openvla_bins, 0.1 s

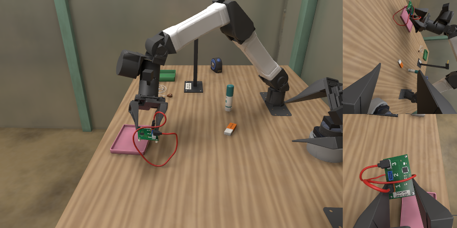R -63 37 686, -6 98 -21, -98 -10 -19, 49. L 240 12 510, -58 22 79, -10 -98 20, 75. Camera 455, -2 -88 -48

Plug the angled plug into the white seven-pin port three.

122 129 139 134 136 126 133 128 128 128 128 128 128 254
